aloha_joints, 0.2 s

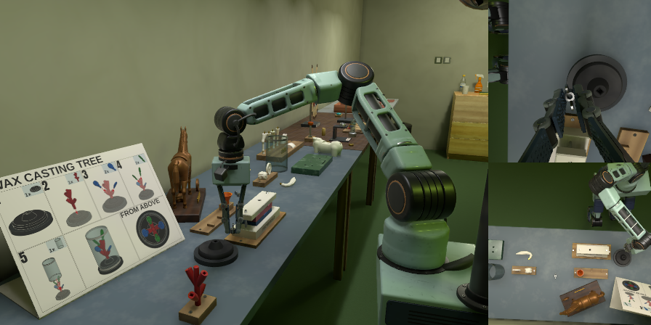R joints 64 53 84 110 124 -74 -67, 470 -52 105, 0 0 -100, 96 27 0, 15. Torso joints 274. Base. Camera 152 875 554, 28 -92 -27, -96 -29 -1
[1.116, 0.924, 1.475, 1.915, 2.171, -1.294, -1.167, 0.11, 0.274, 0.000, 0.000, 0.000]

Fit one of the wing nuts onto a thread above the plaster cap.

[1.207, 0.913, 1.477, 1.873, 2.193, -1.318, -1.190, 0.06, 0.274, 0.000, 0.000, 0.000]
